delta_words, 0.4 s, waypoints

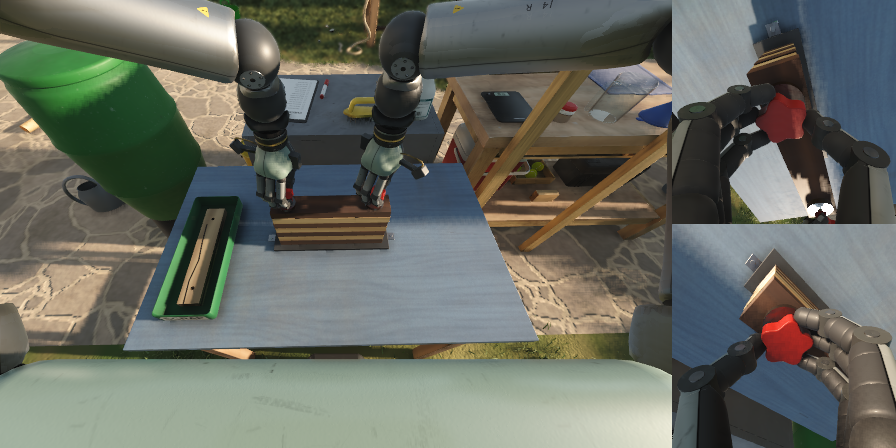R 98 450 394, -1 100 -4, -65 -4 -76, 37, tips 0 -24 144, 23 18 144, 0 30 147, -23 17 144. L -124 450 388, -3 100 -1, 35 2 94, 37, tips 0 25 145, 23 -16 144, 0 -30 146, -23 -17 144. Base. Head 0 56. Camera 656, 0 83 56, 100 0 0

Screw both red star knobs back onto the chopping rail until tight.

R right 2 near 3 cw 49 close 15t500526489i500490496m500471490r500492497 L right 2 near 2 cw 49 close 15t500472489i500507498m500526492r500510497 B500500500
